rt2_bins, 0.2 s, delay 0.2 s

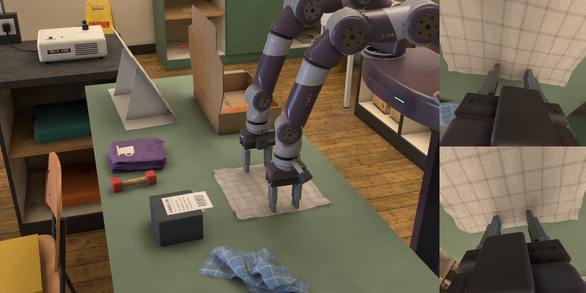R 476 -124 14, 0 -1 -100, 100 5 0, 57. L 469 94 14, 0 1 -100, -100 -1 0, 55. Base. Camera 917 1208 815, -21 -86 -47, -97 24 -1

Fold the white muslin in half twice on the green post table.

0 128 128 127 128 128 127 105 128 128 127 128 128 128 107 128 128 128
